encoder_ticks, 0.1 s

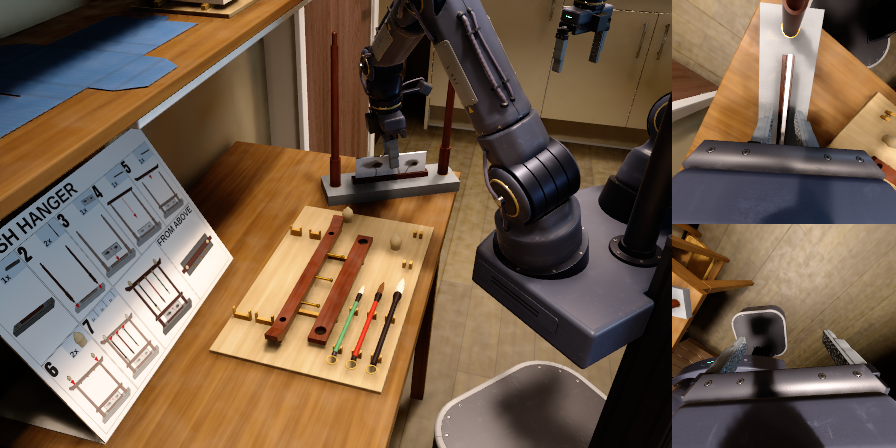R joints -1 2 7 106 -21 76 13, 369 -249 1039, 0 0 -100, 0 -100 0, 110. L joints -4 31 -3 102 -14 51 82, 453 191 877, -4 -13 -99, -94 33 0, 30. Torso joints 471. Base. Camera -481 884 1498, 71 -42 -57, -51 -86 -1
2042,2073,2124,3250,1812,2910,2196,110,2006,2398,2013,3211,1884,2626,2978,30,471,0,0,2048

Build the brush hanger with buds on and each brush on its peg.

2042,2072,2124,3250,1812,2910,2196,110,2003,2393,2014,3211,1885,2631,2979,30,471,0,0,2048
